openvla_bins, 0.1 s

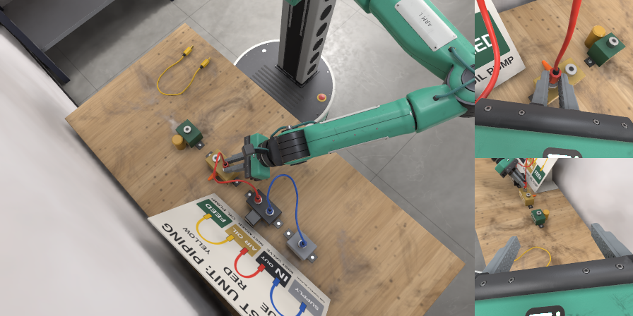R -246 -431 817, 13 98 17, -89 19 -41, 110. L -21 20 896, -74 22 64, -1 -95 32, 15. Base. Camera 1797, -7 -32 -94

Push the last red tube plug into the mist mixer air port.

128 128 128 128 128 128 255 128 129 131 128 128 128 0 128 128 128
